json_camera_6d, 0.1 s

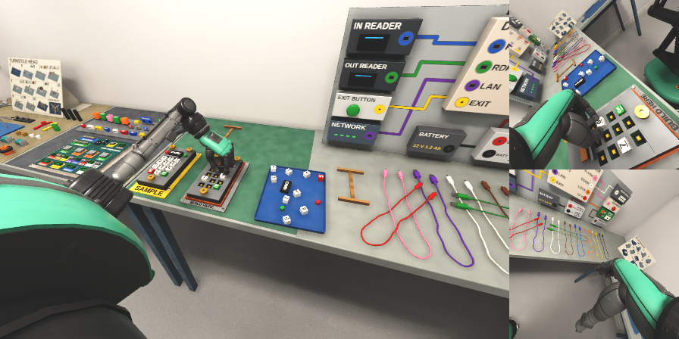R 482 149 23, 2 77 64, 79 -40 46, 96, tips 15 -12 123, 21 106 124, 4 106 125, -13 107 122, -28 104 102. L -107 6 696, 3 77 64, -95 -18 26, 6, tips 15 -28 124, 16 -56 125, 6 -44 74, -10 -40 66, -21 -39 60. Base. Camera 506, -3 -77 -64
{"right": {"position": [0.482, 0.149, 0.023], "rotation": [-0.611, -0.496, 0.617, 0.792, -0.400, 0.462], "gripper": 0.096, "thumb": [0.015, -0.012, 0.123], "index": [0.021, 0.106, 0.124], "middle": [0.004, 0.106, 0.125], "ring": [-0.013, 0.107, 0.122], "little": [-0.028, 0.104, 0.102]}, "left": {"position": [-0.107, 0.006, 0.696], "rotation": [-0.314, 0.614, -0.725, -0.949, -0.182, 0.257], "gripper": 0.006, "thumb": [0.015, -0.028, 0.124], "index": [0.016, -0.056, 0.125], "middle": [0.006, -0.044, 0.074], "ring": [-0.010, -0.040, 0.066], "little": [-0.021, -0.039, 0.060]}, "base": [0.000, 0.000, 0.000]}

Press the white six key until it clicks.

{"right": {"position": [0.482, 0.149, 0.023], "rotation": [-0.611, -0.496, 0.617, 0.792, -0.400, 0.462], "gripper": 0.096, "thumb": [0.015, -0.012, 0.123], "index": [0.021, 0.106, 0.124], "middle": [0.004, 0.106, 0.125], "ring": [-0.013, 0.107, 0.122], "little": [-0.028, 0.104, 0.102]}, "left": {"position": [-0.107, 0.010, 0.699], "rotation": [-0.314, 0.613, -0.725, -0.949, -0.182, 0.257], "gripper": 0.005, "thumb": [0.015, -0.027, 0.125], "index": [0.017, -0.051, 0.125], "middle": [0.006, -0.044, 0.075], "ring": [-0.010, -0.040, 0.066], "little": [-0.021, -0.039, 0.060]}, "base": [0.000, 0.000, -0.001]}
